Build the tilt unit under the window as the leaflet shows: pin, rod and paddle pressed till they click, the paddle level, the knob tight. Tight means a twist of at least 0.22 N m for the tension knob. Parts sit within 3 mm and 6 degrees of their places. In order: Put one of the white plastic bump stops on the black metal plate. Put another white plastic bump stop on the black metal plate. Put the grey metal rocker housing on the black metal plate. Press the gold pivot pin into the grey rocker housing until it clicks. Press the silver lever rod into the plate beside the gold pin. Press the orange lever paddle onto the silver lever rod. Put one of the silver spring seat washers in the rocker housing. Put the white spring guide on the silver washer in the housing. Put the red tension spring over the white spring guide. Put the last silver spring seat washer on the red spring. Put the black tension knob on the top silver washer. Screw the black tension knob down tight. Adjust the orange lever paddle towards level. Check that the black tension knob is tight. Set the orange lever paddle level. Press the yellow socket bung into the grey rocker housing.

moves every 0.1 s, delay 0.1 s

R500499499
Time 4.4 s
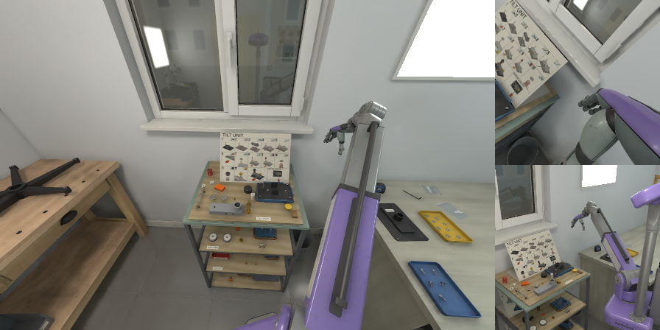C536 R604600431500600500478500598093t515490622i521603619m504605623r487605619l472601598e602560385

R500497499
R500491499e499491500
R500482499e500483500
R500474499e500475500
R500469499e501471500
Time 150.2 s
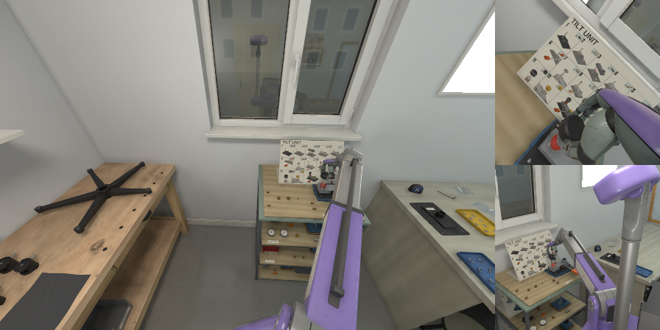C536 R617657442500600500486500599038t515519622i524573623m506572623r492528565l483531557e611609394

R503510499
R501504499
hold
hold
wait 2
R499499500500500498500
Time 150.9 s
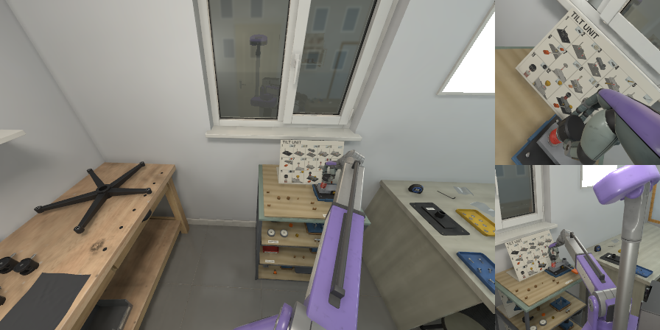C536 R619661442500600500486500599038t515519622i524573623m506572623r492528565l483531557e614612393

R498499500501500497500
R498500500
R499502500
R499504500
R499504499
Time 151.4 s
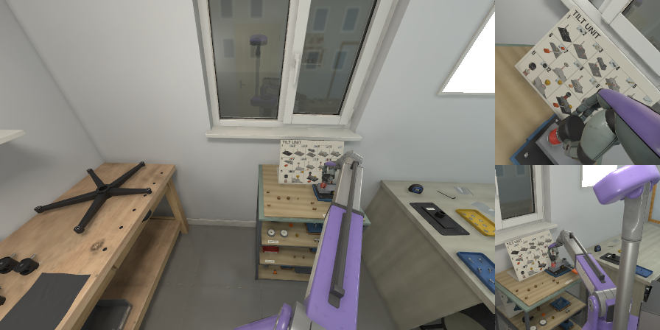C536 R619661442503600501486499599038t515519622i524573623m506572623r492528565l483531557e613613393

R499504499
R500504499
R500505499
R500504499
hold
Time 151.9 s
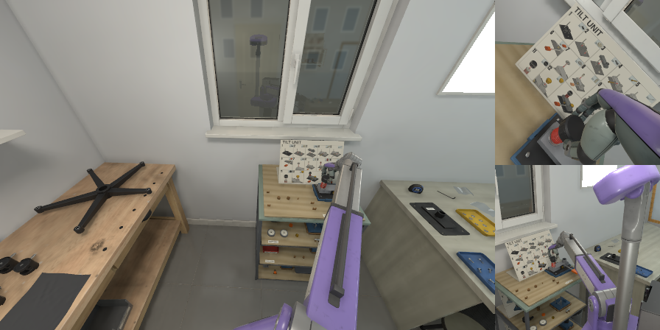C536 R619664442503600501486499599038t515519622i524572623m506572623r492528565l483531557e613615393

R499501499
hold
R500499499
R499499500
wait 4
Rt501516497i499492499m500492498
Rt500507499i500497500m500497499r500500499
R499499499t500499500i500501500m500501500r500500499l501500500
Rr500500499l500500499
Ri500501500m500501500r499500500l499500500
Rt500499500i500501500m500501500r499500500l500500501
Rt501498500i500502500m500502500r500500501l500500501
Rt501494500i500506500m500508500r500500503l501500503
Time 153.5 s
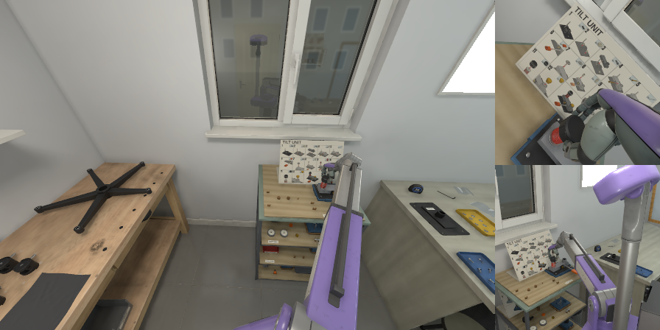C536 R619664442502600501486499599043t514516622i524574623m506574623r491528565l482531556e613615393

Rt501493500i500508500m500510500l500500505
Rt500496500i500507500r500502506l500500507
Rr500502506l500501509
Ri500502500r500501505l500501506
Rr500500504l500501503
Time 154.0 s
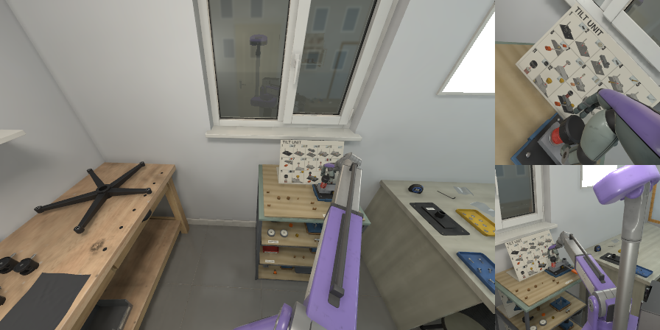C536 R619664442502600501486499599058t515510622i524583623m506584623r492529572l482531563e613615393

Ri500501500r500501503l500501502
Rl500501502
Rr500502502l500501504
Rl500500504
R500501497504500501500
R501503493509500503500l500500501
R501505491512500504500
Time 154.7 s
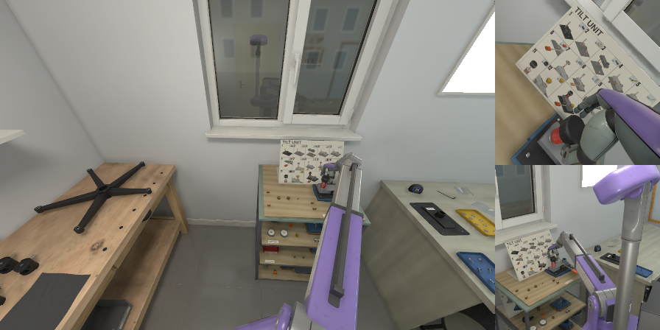C536 R619664442502600502486498599058t515511622i524584623m506584623r492532578l482532570e613616392

R503504491512500503500
R515503490508500502500
R529502487
R531500479
R519500469i499492501
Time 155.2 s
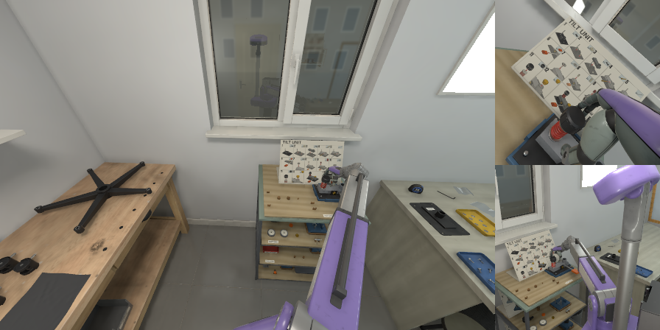C536 R624666439498598517487483598062t515511622i525591622m506584623r492532578l482532570e619622382

R495499465i499491501
R473499469i500490501
R457499483
R452500500i503499500
R464500518i501502500
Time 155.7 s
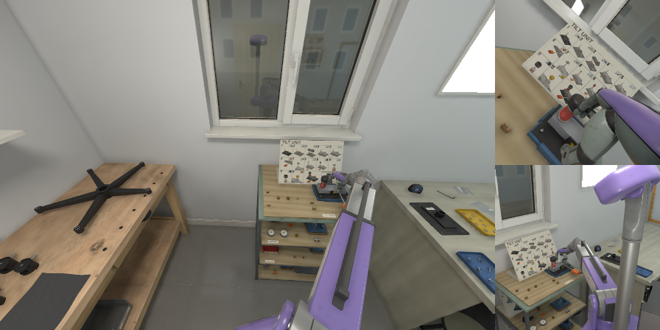C536 R621666426498598518488482598056t515510622i522580623m505582622r492532578l482532570e614622370

R479501532i501504500m502509501
R505501535m501510502
R527501531m500510501
R542500515m499507501
R546499499m498501500
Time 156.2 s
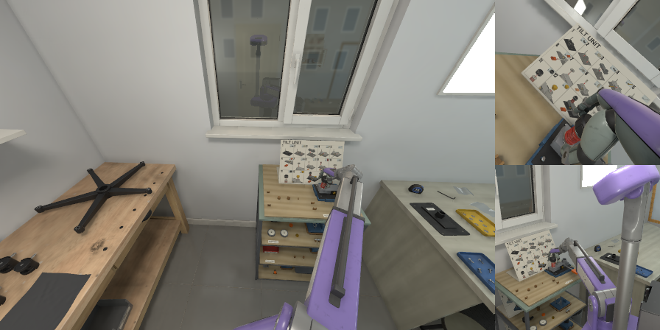C536 R616667438498599517486483598060t515511622i524584623m508588623r492532578l482532570e611622381

R535499481m499497500
R520499469i498493500m499496499
R494499465i499491500
R473499468500500500500i500491501m500498500
R457499483i502494500
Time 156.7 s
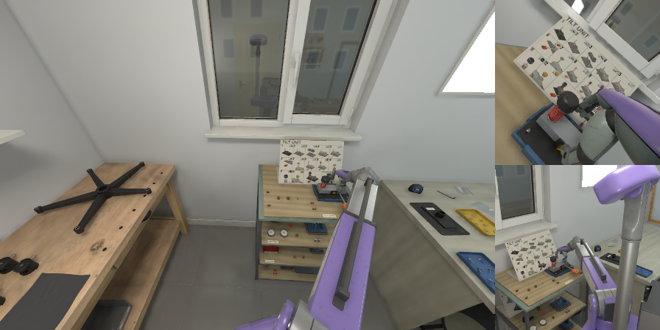C537 R629667428498598517487482598060t515510622i521586622m506585623r492532578l482532570e623623373

R452500500i502500500
R464500519i501502500
R480501532i501503500m501508501
R505501535i501503500m501510501
R527501530m500510501
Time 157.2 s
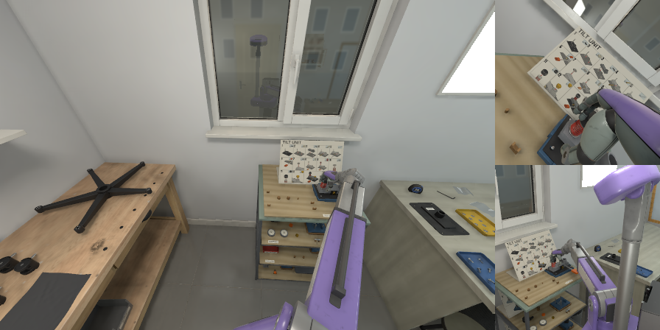C536 R612667432498598517487482598055t515511622i523582623m507578622r492532578l482532570e607623375

R542500515
R546499499m498501500
R535499481m499497500
R520499469m499496500
R495499465i499492501m500496500
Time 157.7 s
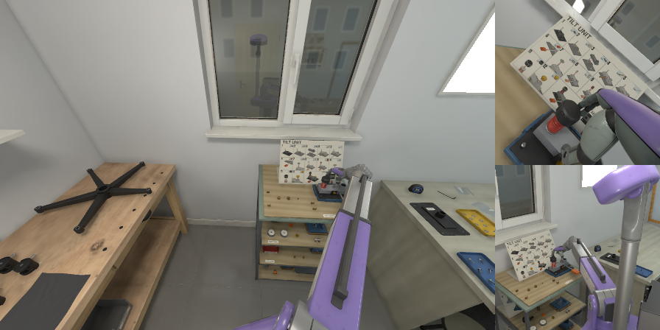C537 R628668435497598517486483598064t515511622i524590622m506588623r492532578l482532570e623623379

R473499469i501491501
R457499483i502493501
R451500500
R464500518i501501500
R480501532i501503500m501508501
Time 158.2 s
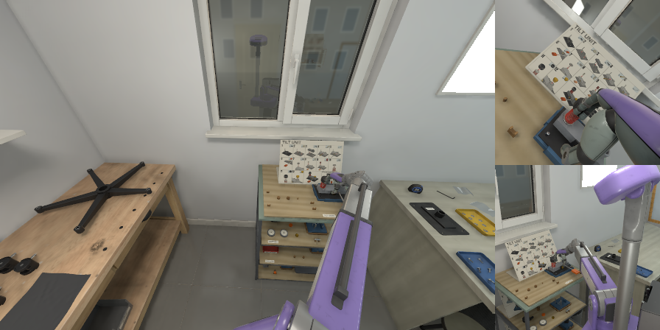C536 R617667426498598518488482598053t515511622i523580623m505577622r492532578l482532570e611623370

R506501535i500504500m501510501
R526501531m500510501
R528500519m499507500
R517499509m498501500
Rm499498500
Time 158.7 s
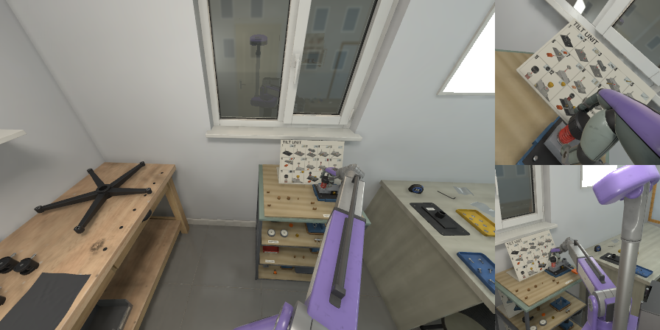C537 R620668437497599517486483598061t515511622i524585623m507588623r492532578l482532570e615624381

Rm499496500
hold
Ri500498499
Rm500499500
hold
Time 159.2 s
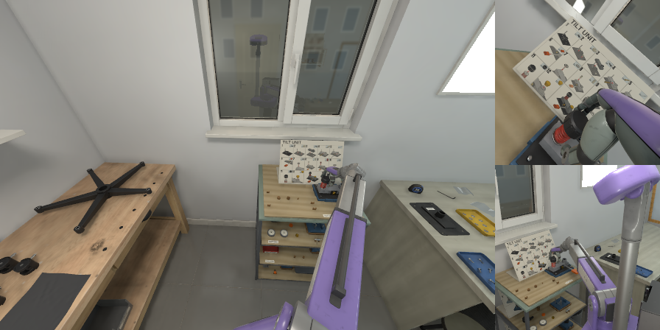C536 R619667440497598517487483598060t515511622i524585623m506585623r492532578l482532570e614623383

hold
R517500494
R532500487
R532500476
R515499467i499492501
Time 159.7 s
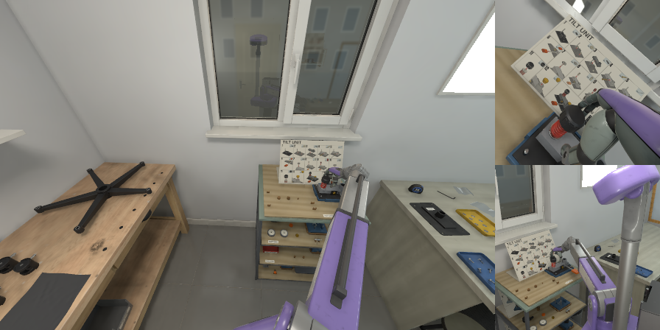C537 R626668436497598517486483598062t515511622i524590622m506585623r492532578l482532570e621624380

R489499466i500491501
R469499472i501492501
R455500488i502495501
R454500504i502500501
R466501521i501503500
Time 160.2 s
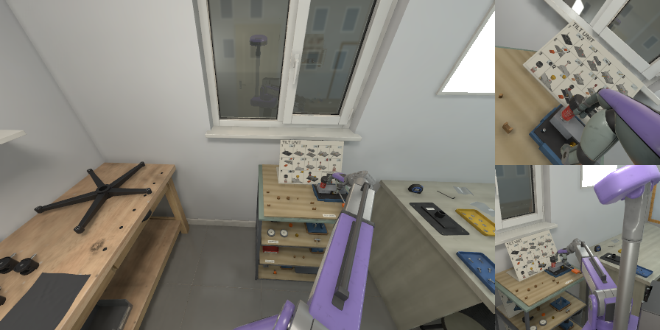C536 R620667426498598518488482598055t515511622i523580623m505581623r492532578l482532570e614623370

R483502533i500504500m502510501
R509500539496499500500m501512501
R527499537492500499500i500502500m500512501
R527496526488501498500
R513495513487501498500m499501500
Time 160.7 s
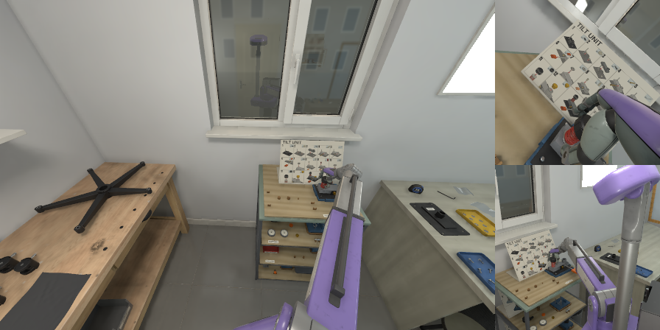C536 R616667439498599513487487598060t515511622i523584623m508587623r492532578l482532570e612622384

R501495503490500498500m499497500
Rm499496500
Rm500496500
hold
hold
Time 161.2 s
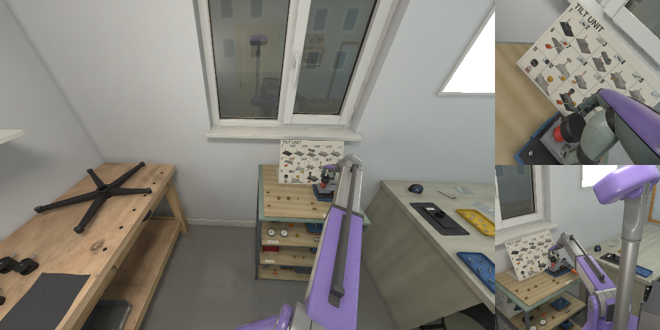C536 R619666442500600500487500599059t515511622i524584623m506585623r492532578l482532570e614617393

hold
R499499500
hold
R498499500
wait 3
R501498499t500501500m500498500
R501498499501500501500t500504500i500497500m500495500
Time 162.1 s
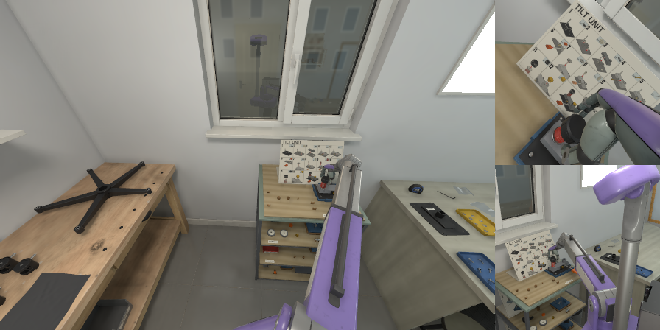C536 R619666442500600500487500599059t515511622i524584623m507584623r492532578l482532570e613617393

Rt500504500m500495500
Rt500504500m500495500
Ri500498500m500495500
Rt500502500i500498500m500495500
Rt500502500i500498500m500495500
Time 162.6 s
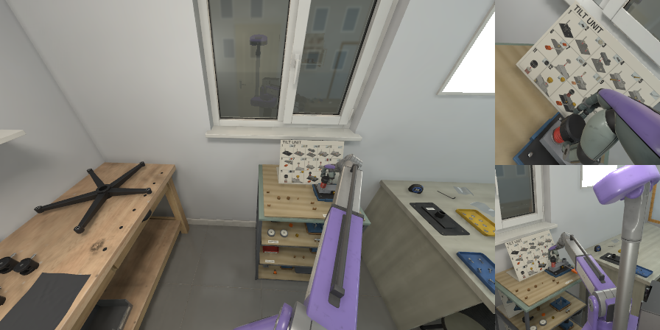C536 R619666442499600501487499599049t515515622i524581623m507578623r492532578l482532570e614617393

R500499499500501500500t500502500i500498500m500495500
R500499499500509500500t500503500i500498500m500499500
R500499499500519500500i500498500
R499499498500525500500t500503500i500498500
R499499499500526499500t500498500i500496500
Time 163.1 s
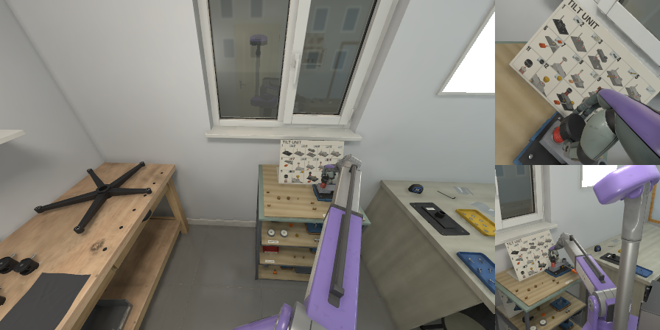C537 R620667440499600500498500600044t515518622i524578623m507574623r492532578l482532570e613618390

R499499499500526499500i500493500
R499499500500526500500i500492500
R499499499500527500500t500501500i500497500
R500499499500525500500t501515497i499491498m499491497r500499498l501500499
R500499498500517499500t502529492i498485497m499484495r500499496l501499496
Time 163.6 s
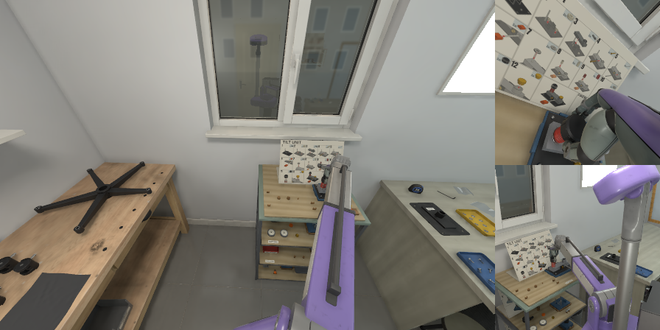C537 R620667440499600500540500592043t515516622i524573624m507575623r492532578l482532570e602618390

Rt504537486i497479495m499479493l502499496
Rt504532489i497482496m500482494r500499496l502499496
Rt505535487i497480495m500481493r500499496l502500496
Rr500499496l501499496
R501498499500506500500r500499496l501499496
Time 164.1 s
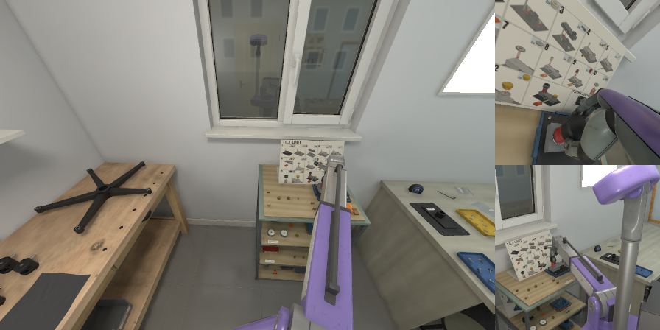C537 R620667440500600501553500585037t515520622i525572623m506573623r492530573l483531565e598618391

R500498499500516500500r500499496l500499496
R500498499500525500500
R500499498500529500500r500499496l500500498
R500498498500530500500t504527491i496484497m499485495r500499496l501501498
R500498498500530500500t504524492i496486497m499486496r500500496
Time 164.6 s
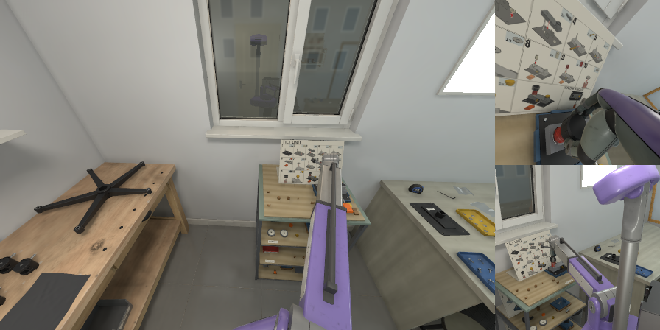C537 R620667440499600501574500567037t514520622i526571623m507573623r492529568l483530559e593618395

R500498499499531500500t504528491i496484497m499484495r500500496l500501499
R500499499499530500500t504527491m499485495l500500499
R500498499500525500500t505530490i497482496m499483495r500500497
R500498498500514499500t506534487i497481495m499481493
Rt507535486i497480495m500480493
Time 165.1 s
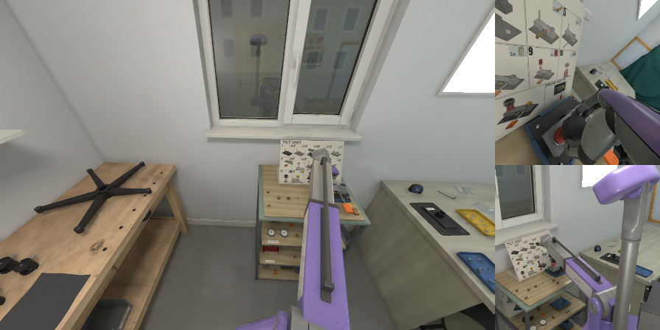C537 R620667440499600501597500525037t513520622i525572623m506574623r492529565l483531556e587618405

Rt508535486
hold
R500498498500502501500
R500498498500509501500
R500498498500517500500
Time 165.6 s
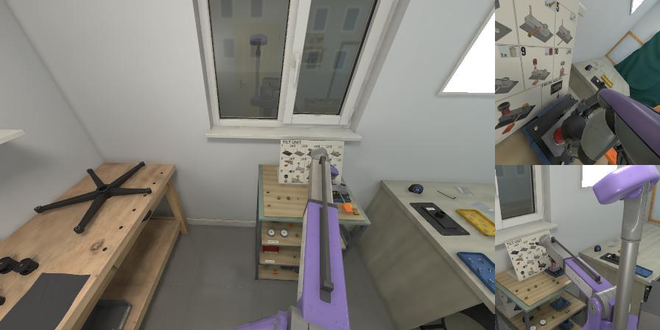C537 R620667440500600501598500519037t513520622i525571623m507573623r492529564l483531556e586618406

R500499499500523500500
R499499499500525500500
R499498499499525501500
R499498499499525500500
R499498498500524500500t509535486i496480495
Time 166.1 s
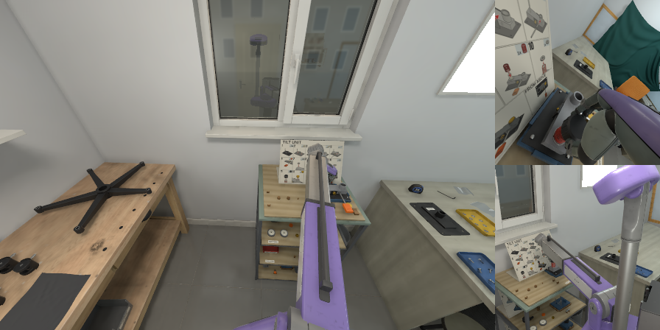C537 R620667440500600501598501482037t513520622i526571623m507574623r492529564l483531556e585618415

R499498498500523500500
R499498498500516501500t512535486
hold
hold
Rt515535485i495480494m498479492
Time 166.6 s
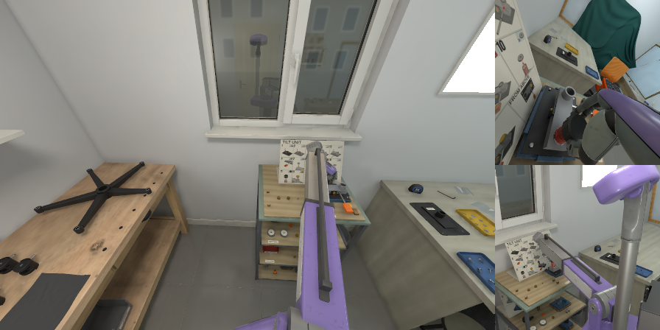C537 R620667440500600501591500458037t512521622i526571623m507574623r492529564l483531556e586618423

hold
R499499499500504500500
R499498499500511500500
R499498499500513500500
hold
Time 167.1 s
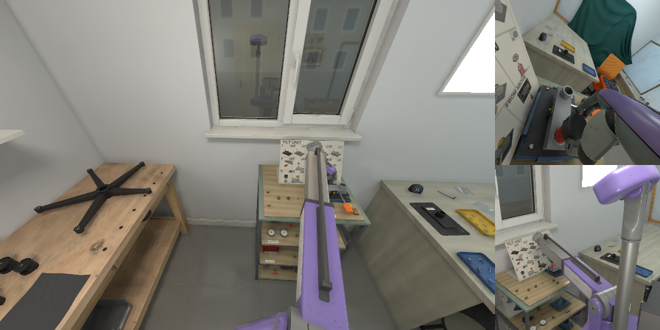C537 R620667440500600501588500452037t512521621i526571623m506574623r492529564l483531556e587618425

R499498498
R499498499500500500500t516535485i495479494
hold
hold
Rt517536485
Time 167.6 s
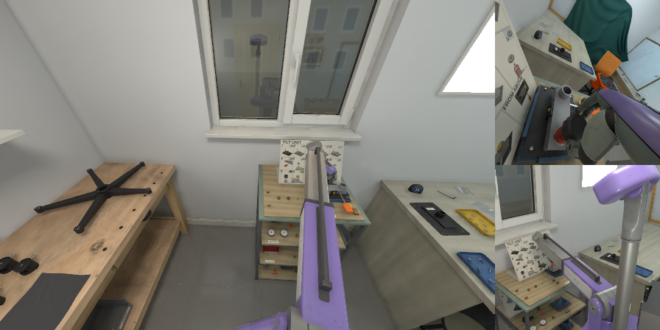C537 R620667440500600500587500450037t511521621i526571623m506574623r492529564l483531556e587618426

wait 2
R499498499500497500500
R499498499500489500500
R499498498500488500500t517536484i494478494
R500498499501493500500
hold
Rt512536485m500481493
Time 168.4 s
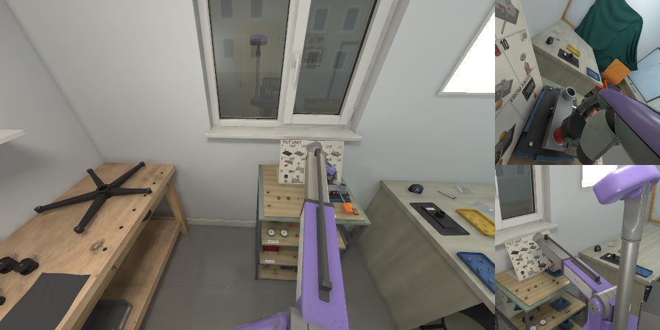C537 R620667440500600500593500462037t516520621i524572623m505573623r492529564l483531556e586618423

hold
R500498499500500500500
R500498499500493500500
R500498499500488500500
R500498499500490500500
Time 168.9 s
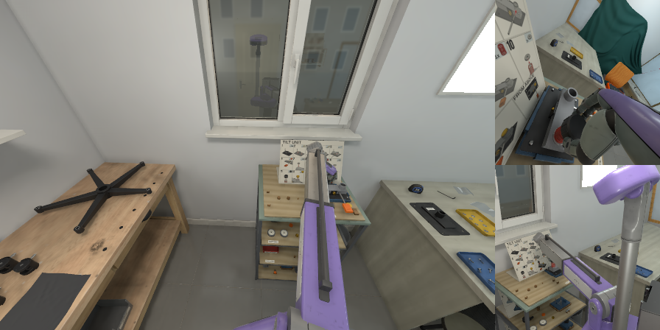C537 R620667440500600501595500469037t518520622i523572623m505572623r492529564l483531556e586618421

Rt507535486i498477495m501483494
Rt504535486
hold
Rt501535486i498477494
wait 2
Rt500535486
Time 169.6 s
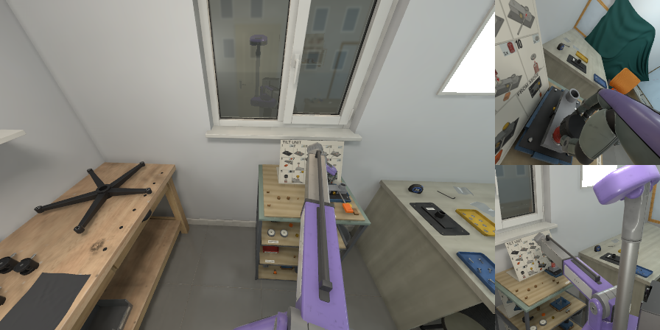C536 R619666442500600500597500474036t522520622i523572623m504571623r492529564l483531556e584617421

hold
Rt499535486
hold
Rt499535486i498478494
hold
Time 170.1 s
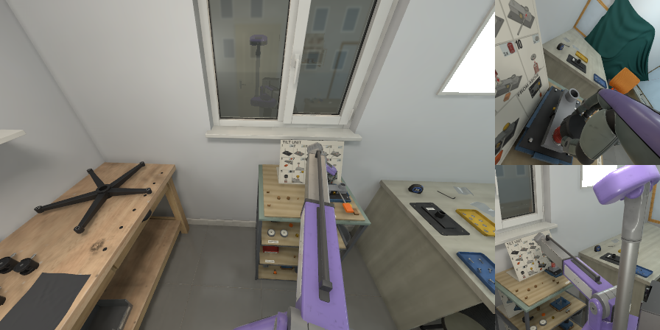C536 R619666442500600501597500474037t520520622i523572623m504571623r492529564l483531556e584617421

hold
R499499502500492500500t498535486
R498499502500486499500
R498499502500487499500
hold
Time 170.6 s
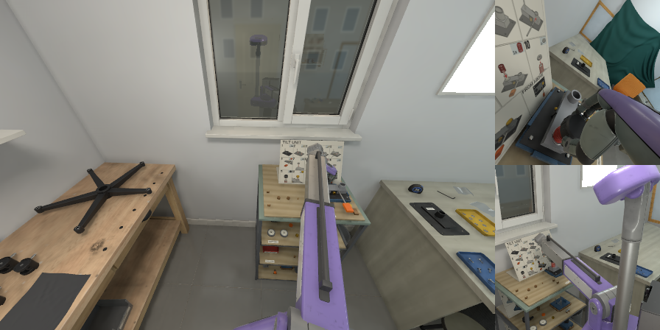C536 R619666442501600500599499484036t519521622i524572623m504572623r492529564l483531556e584617419

R499499502t496534486m502483493
hold
hold
R499499502501491500500
R499499502501484500500
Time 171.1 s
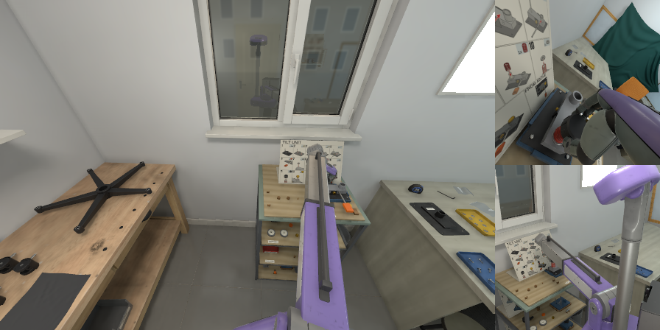C536 R619666442501600500599499487037t517521621i524572623m505573623r492529564l483531556e584617418

R499498501500486500500
hold
Rt498534487i497479495
hold
hold
